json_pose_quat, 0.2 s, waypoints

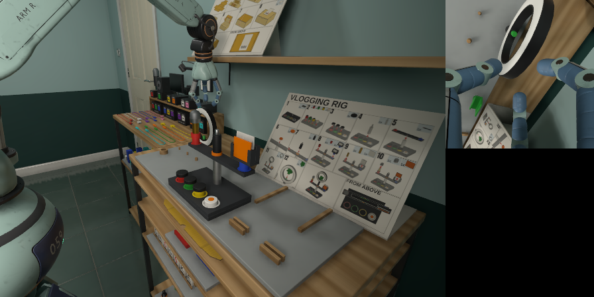R 507 361 1045, 10 23 -97, 94 30 17, 46, tips 0 -31 147, 26 15 146, -27 15 147. Base. Camera 281 -512 1195, 30 89 -35, 95 -32 1
{"arm": {"position": [0.507, 0.361, 1.045], "rotation": [0.029, -0.578, -0.806, -0.124], "gripper": 0.046, "thumb": [0.000, -0.031, 0.147], "index": [0.026, 0.015, 0.146], "middle": [-0.027, 0.015, 0.147]}, "base": [0.000, 0.000, 0.000]}

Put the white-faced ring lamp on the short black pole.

{"arm": {"position": [0.510, 0.388, 1.039], "rotation": [0.030, -0.579, -0.804, -0.134], "thumb": [0.000, -0.031, 0.146], "index": [0.026, 0.016, 0.146], "middle": [-0.027, 0.015, 0.146]}}
